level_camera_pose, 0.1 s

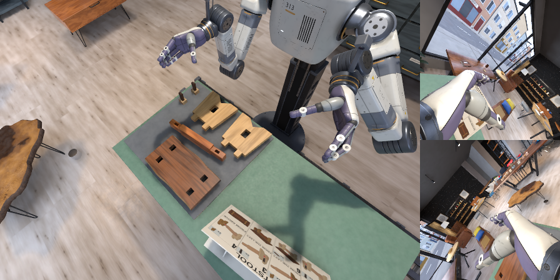R -154 490 555, -21 10 -97, -97 10 22, 96, tips 15 -12 123, 21 106 124, 4 106 125, -13 107 122, -28 104 102. L 183 440 236, -89 16 -44, -44 0 90, 96, tips 15 12 123, 21 -106 124, 4 -106 125, -13 -107 122, -28 -104 102. Base. Camera 946, -9 88 46, 100 10 0
R461623389479510403403510522096t500500500i500500500m500500500r500500500l500500500 L546610309411516456456500590096t500500500i500500500m500500500r500500500l500500500 B500500500

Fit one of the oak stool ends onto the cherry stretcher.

R462623389479510403403510522096m500498500
